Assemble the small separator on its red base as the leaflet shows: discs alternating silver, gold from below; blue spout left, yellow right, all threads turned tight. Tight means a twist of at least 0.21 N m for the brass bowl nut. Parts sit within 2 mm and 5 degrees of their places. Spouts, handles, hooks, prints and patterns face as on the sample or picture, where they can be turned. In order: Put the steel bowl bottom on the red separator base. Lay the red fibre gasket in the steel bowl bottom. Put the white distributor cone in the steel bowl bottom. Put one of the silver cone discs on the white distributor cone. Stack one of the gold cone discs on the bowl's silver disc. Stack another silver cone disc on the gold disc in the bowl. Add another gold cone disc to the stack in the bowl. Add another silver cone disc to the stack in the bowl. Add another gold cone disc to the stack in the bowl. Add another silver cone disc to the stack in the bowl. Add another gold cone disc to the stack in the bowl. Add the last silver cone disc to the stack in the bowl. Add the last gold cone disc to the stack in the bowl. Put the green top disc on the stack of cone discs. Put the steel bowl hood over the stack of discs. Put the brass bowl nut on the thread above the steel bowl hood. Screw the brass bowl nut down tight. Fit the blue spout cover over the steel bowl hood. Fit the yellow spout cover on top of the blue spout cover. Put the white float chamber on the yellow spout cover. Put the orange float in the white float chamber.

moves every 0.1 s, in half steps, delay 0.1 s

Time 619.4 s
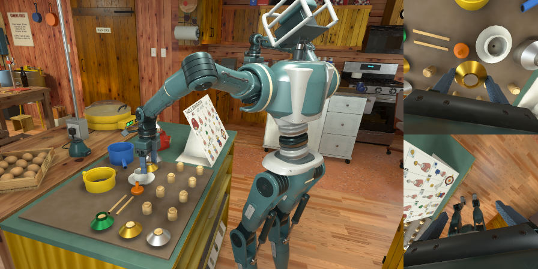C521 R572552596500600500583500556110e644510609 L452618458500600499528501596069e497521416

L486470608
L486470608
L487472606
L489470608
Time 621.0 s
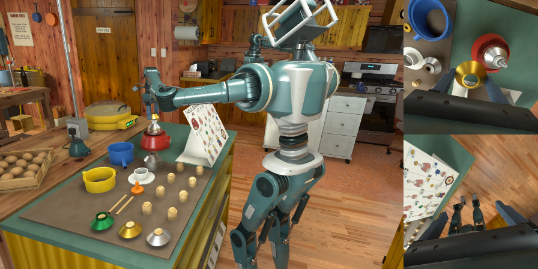C521 R572552597500600500583500556110e644510609 L439595548500600499528501596069e468554481

L489518581
L491520553
L495516526
hold
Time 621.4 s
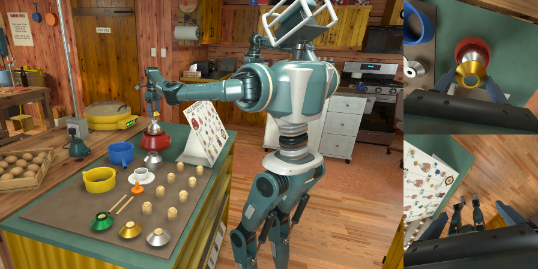C521 R572552597500600500583500556110e644510609 L437597565500600498528502596069e473553500

hold
hold
hold
L500520500
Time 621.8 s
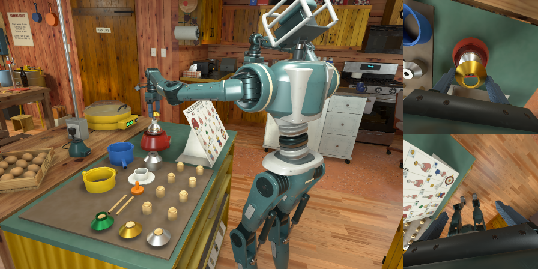C521 R572552596500600500583500556110e644510609 L437598566500600499528501596069e473553501

L499540499
L499554499
L500554500
L501542501
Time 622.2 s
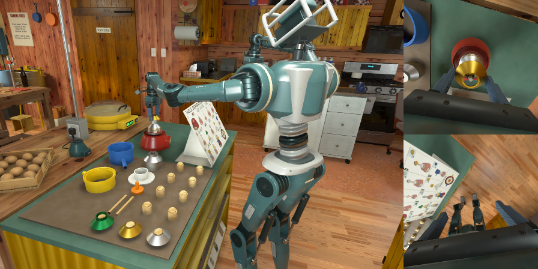C521 R572552597500600500583500556110e644510609 L437605566500600499528501596069e473556501

L500526500
L500516500
L500516500
L500516500
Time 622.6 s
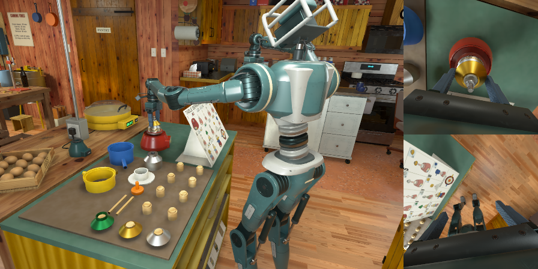C521 R572552597500600500583500556110e644510609 L437611566500600499528501596069e474558501

L500514500
L500508500
hold
L500502500
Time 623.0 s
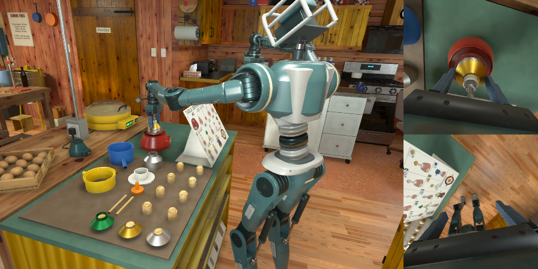C521 R572552597500600500583500556110e644510609 L437614566500600499528501596069e474560501

hold
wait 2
L500502500500500500512
hold
hold
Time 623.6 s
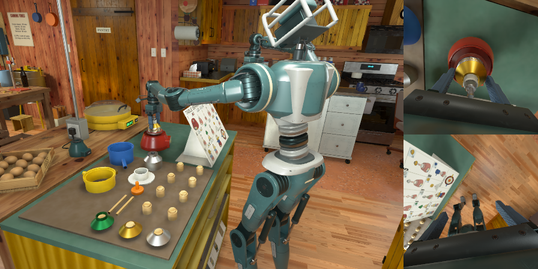C521 R572552597500600500583500556110e644510609 L437614566500600499528501596076e474560501

hold
L500496500
L500480500
L501458496
L508438474
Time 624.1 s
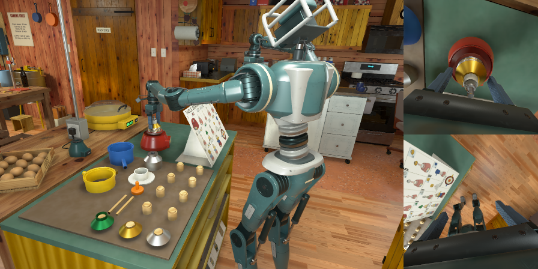C521 R571552597500600500583500556110e644510609 L437613566500600499528501596081e474559501

L517432447
L523448420
L530472402
L534494392
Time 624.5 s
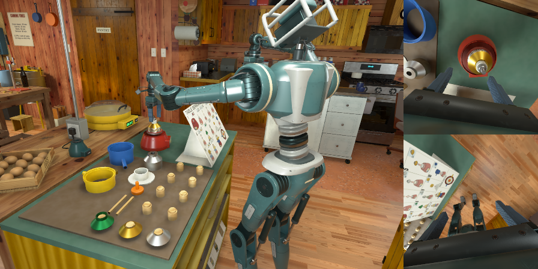C521 R572552597500600500583500556110e644510609 L440601557499600499528501596081e470556489

L534506392
L533512393
L534516392
L534516392
